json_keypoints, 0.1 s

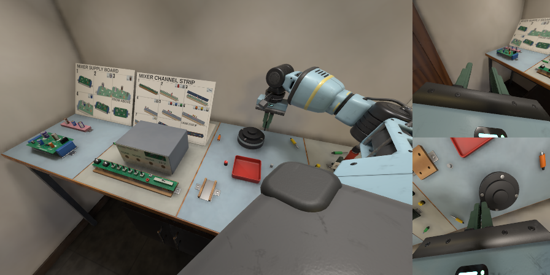R 419 -618 133, 0 -2 -100, 94 33 -1, 4. L 542 370 220, 99 0 -11, -3 -95 -32, 40. Base. Head -40 40. Camera 154 -55 533, 59 -49 -64, -64 -76 0
{"right": {"points": [419.4, -615.4, 252.8, 407.4, -621.6, 133.0, 430.2, -613.5, 132.7]}, "left": {"points": [422.6, 369.7, 232.5, 540.9, 341.3, 210.1, 542.9, 398.5, 229.5]}, "base": [0.0, 0.0, 0.000], "head": [-0.700, 0.696]}

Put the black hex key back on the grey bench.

{"right": {"points": [419.4, -616.1, 252.8, 411.7, -625.0, 133.0, 426.0, -610.6, 132.7]}, "left": {"points": [415.5, 366.7, 224.6, 533.2, 329.0, 218.7, 537.2, 387.3, 234.1]}, "head": [-0.697, 0.697]}
